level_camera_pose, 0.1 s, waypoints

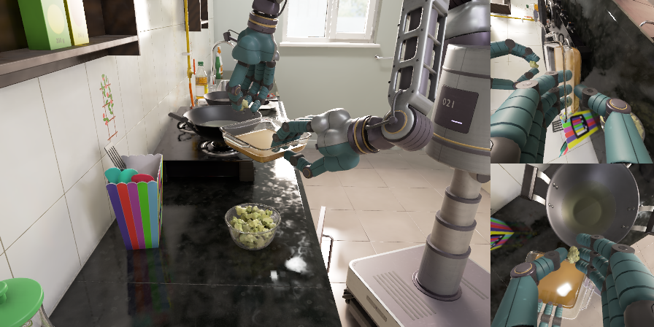R -7 272 1113, -22 96 18, 57 -2 82, 21, tips 0 -26 231, 37 21 234, 0 24 235, -37 20 234. L 129 356 914, -57 41 72, 26 91 -32, 4, tips 0 18 230, 37 -15 236, 0 -14 236, -37 -14 236. Camera 579, 0 40 91, 100 -1 0
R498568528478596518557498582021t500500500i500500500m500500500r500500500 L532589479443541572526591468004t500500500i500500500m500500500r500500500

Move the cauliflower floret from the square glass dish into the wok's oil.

R495568535469593521540493591007t500503499m500497499 L532588478442538572524593471000t500478491i500517492m500515493r500516493
